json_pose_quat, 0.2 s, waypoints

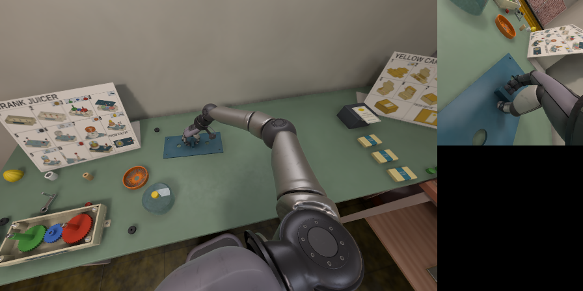R 580 -78 20, 0 0 -100, 26 97 0, 26, tips 13 20 105, 20 59 105, 5 59 105, -8 34 56. Base. Head -22 55. Camera 118 -29 635, 53 -21 -82, -37 -93 0
{"arm": {"position": [0.580, -0.078, 0.020], "rotation": [0.000, -0.132, -0.991, -0.001], "gripper": 0.026, "thumb": [0.013, 0.020, 0.105], "index": [0.020, 0.059, 0.105], "middle": [0.005, 0.059, 0.105], "ring": [-0.008, 0.034, 0.056]}, "base": [0.000, 0.000, 0.000], "head": [-0.383, 0.958]}

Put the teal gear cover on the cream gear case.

{"arm": {"position": [0.580, -0.078, 0.021], "gripper": 0.018, "thumb": [0.013, 0.025, 0.105], "index": [0.020, 0.054, 0.105], "middle": [0.005, 0.054, 0.105]}, "head": [-0.381, 0.957]}
